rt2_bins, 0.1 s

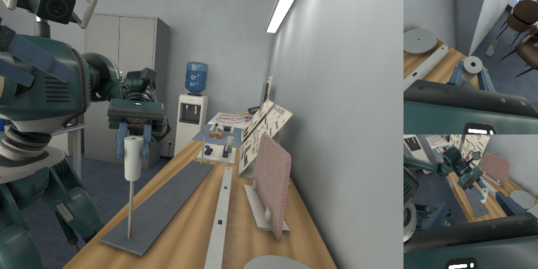R 316 -300 320, 40 80 -44, 92 -37 15, 110. L 426 -213 195, 32 -75 -58, -92 -39 0, 32. Base. Camera 615 -601 337, -16 96 -22, 98 19 11

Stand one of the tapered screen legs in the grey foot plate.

0 128 128 128 128 128 128 0 128 128 123 128 128 128 194 128 128 128
